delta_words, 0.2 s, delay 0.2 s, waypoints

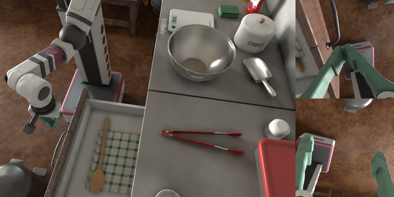R -616 708 351, 0 100 0, -99 0 13, 100. L -303 714 328, -8 100 -3, -100 -8 5, 0. Camera 1572, 4 85 53, 100 -5 0

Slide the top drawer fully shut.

R right 0 L left 40 down 69 away 1 tipnear 1 ccw 1 tipleft 2 open 1
